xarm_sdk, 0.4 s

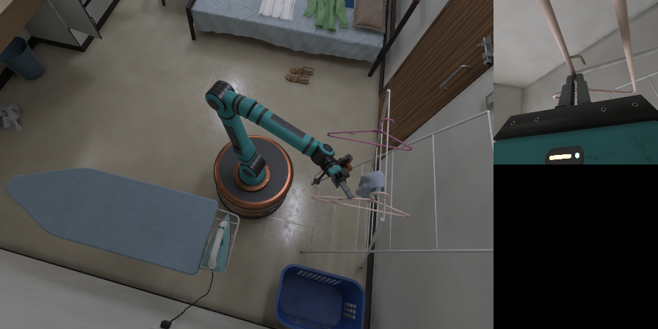R 349 443 1232, 80 55 22, -4 42 -91, 6. Camera 750 101 2223, -39 -8 -92, -25 97 2
arm.set_servo_cartesian([348.6, 443.0, 1231.5, -76.2, 20.8, -50.5])
arm.set_gripper_position(50)

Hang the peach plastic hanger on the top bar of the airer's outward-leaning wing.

arm.set_servo_cartesian([347.4, 482.7, 1194.7, -76.0, 20.8, -50.4])
arm.set_gripper_position(2)
